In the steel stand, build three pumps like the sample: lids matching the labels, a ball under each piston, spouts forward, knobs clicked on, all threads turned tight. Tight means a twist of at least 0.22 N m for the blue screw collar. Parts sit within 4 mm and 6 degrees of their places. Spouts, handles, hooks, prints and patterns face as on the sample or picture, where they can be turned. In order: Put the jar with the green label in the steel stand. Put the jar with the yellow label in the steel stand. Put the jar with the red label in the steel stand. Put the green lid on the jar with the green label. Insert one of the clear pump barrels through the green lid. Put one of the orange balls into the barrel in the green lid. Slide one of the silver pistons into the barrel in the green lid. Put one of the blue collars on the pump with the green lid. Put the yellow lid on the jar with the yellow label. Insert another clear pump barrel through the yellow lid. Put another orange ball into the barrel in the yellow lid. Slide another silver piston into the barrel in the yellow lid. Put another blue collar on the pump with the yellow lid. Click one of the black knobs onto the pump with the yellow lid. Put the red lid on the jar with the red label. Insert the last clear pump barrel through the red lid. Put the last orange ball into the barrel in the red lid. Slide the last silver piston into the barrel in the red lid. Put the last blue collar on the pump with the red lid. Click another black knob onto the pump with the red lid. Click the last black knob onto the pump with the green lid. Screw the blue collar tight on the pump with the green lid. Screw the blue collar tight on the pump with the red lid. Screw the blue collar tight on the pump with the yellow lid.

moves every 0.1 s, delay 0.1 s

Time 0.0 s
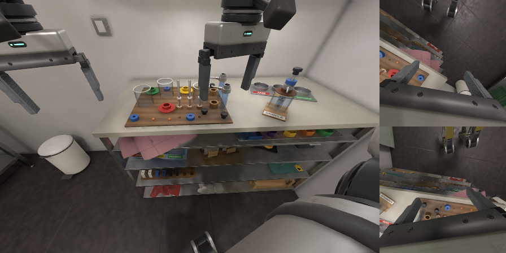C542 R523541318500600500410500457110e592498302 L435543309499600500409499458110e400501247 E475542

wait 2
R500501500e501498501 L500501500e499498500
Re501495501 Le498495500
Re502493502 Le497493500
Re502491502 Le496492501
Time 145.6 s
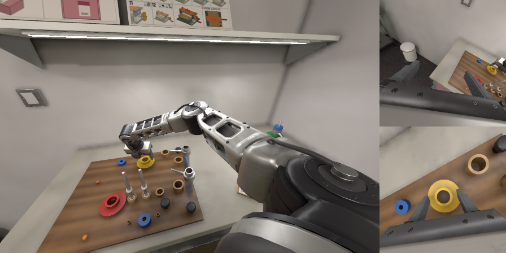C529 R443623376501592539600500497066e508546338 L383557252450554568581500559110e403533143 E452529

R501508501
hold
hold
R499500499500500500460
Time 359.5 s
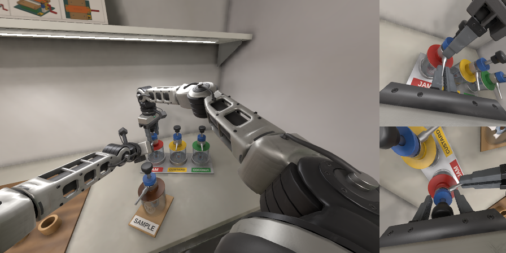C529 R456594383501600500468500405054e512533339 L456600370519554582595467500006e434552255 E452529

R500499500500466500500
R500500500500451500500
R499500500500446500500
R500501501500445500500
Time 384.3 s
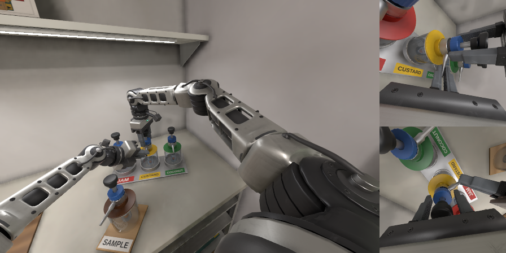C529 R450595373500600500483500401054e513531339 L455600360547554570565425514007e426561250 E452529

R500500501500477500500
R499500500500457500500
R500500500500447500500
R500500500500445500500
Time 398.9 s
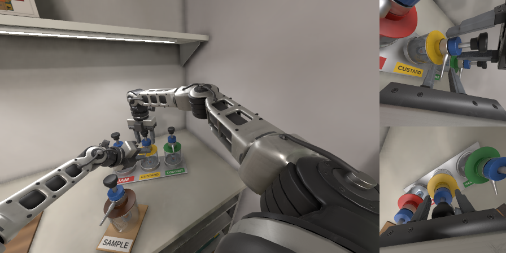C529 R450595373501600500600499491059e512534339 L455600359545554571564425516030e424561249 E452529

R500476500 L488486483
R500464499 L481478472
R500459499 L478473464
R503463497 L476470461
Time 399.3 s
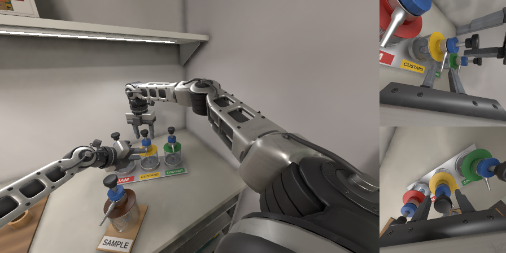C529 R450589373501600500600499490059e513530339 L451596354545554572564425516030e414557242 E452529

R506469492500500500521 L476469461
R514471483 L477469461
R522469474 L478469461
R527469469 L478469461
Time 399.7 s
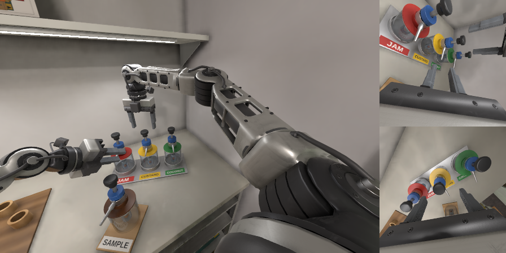C529 R453572369500600500600500490080e518523338 L439582336544554572564425516030e399548226 E452529

R528470468 L477468461
R528471467e533485498 L476468461500500501500
R528472466 L476469462500499503500
R527478467 L476470462501496508500
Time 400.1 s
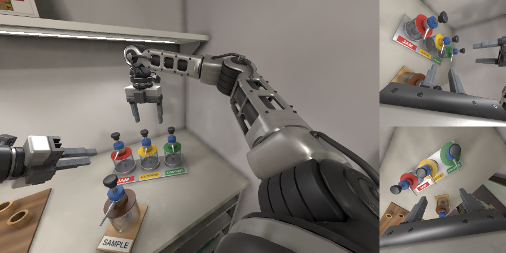C529 R464558356500600500600500490080e534516339 L429568319544554572565426517030e391541208 E452529

R524486471 L475470463502492513500
R517497480 L474471464501491515500
R510507488 L473470464501491516500e504471460
R504507495 L473471463500490516500
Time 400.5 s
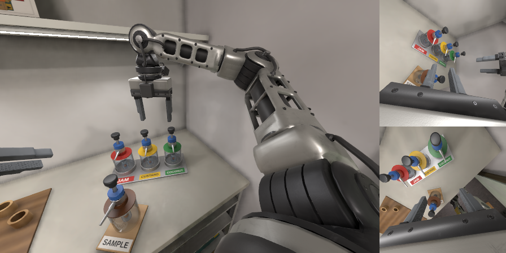C528 R474552344500600500600500490080e544514338 L418555302526558577575437522030e389530190 E452529

R501503499 L474471463500490516500
L474471463500491516500
L473471462499491516500
L473471462498490516500
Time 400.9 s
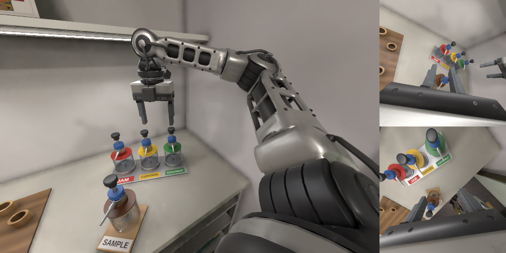C529 R475554343500600500600500490080e545515338 L406542286500561579584456533030e392522173 E452529

L473471462498490516500
L473472461498491516500
L473473460497491516500e511499474
L474476461497491515500e511500477
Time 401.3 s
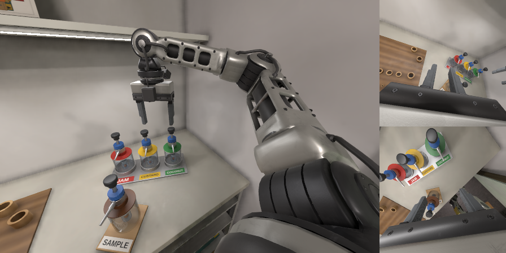C529 R475554343500600500600500490080e545515338 L396531271477560577586475545030e396521160 E452529

L475481464497491514500
L481491473497493510500
L488500483498495507500
L495503492
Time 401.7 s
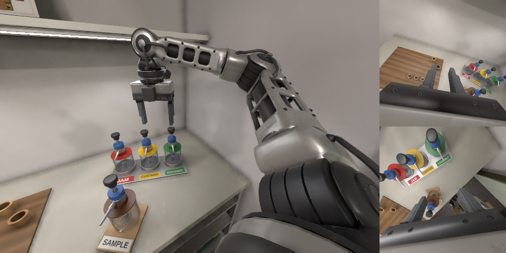C528 R475554343500600500600500490080e545515338 L384522254453555569582497558030e400523151 E452529

hold
L500501501
hold
hold
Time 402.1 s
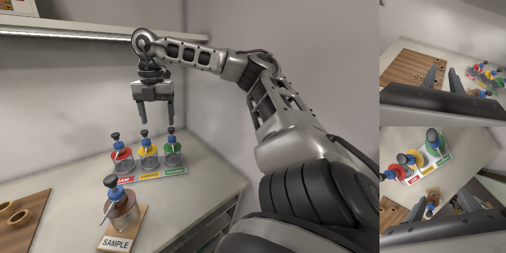C529 R475554343500600500600500490080e545515338 L383522252450554568581500559030e400524150 E452529

L500500500
hold
hold
hold
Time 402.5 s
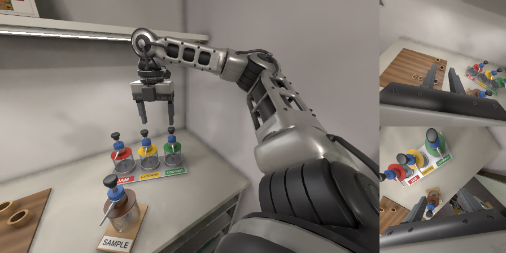C529 R475554343500600500600500490080e545515338 L383522252450554568581500559030e400524150 E452529

hold
hold
hold
hold
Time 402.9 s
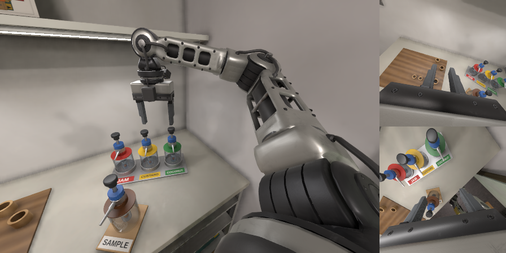C529 R475554343500600500600500490080e545515338 L383522252450554568581500559030e400524150 E452529

done
